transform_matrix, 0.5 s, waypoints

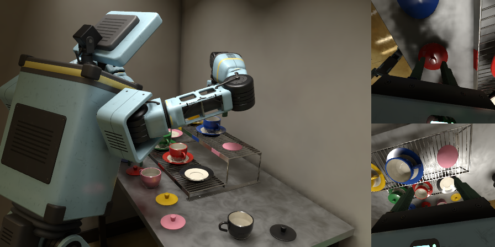R 522 -294 287, 0 -1 -100, -50 -87 1, 100. L 313 -19 46, -1 0 -100, 49 -87 0, 40. Base. Camera -662 -858 666, 81 49 -32, 53 -85 3
right matrix: 0.869 -0.495 -0.002 0.522 -0.495 -0.869 -0.013 -0.294 0.004 0.012 -1.000 0.287; gripper: 0.100
left matrix: 0.870 0.492 -0.011 0.313 0.492 -0.870 -0.001 -0.019 -0.010 -0.004 -1.000 0.046; gripper: 0.040
base: 0.000 0.000 0.000

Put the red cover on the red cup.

right matrix: 0.869 -0.496 -0.002 0.522 -0.496 -0.868 -0.012 -0.294 0.004 0.012 -1.000 0.287
left matrix: 0.866 0.500 -0.003 0.313 0.500 -0.866 -0.009 -0.019 -0.007 0.007 -1.000 0.030; gripper: 0.000
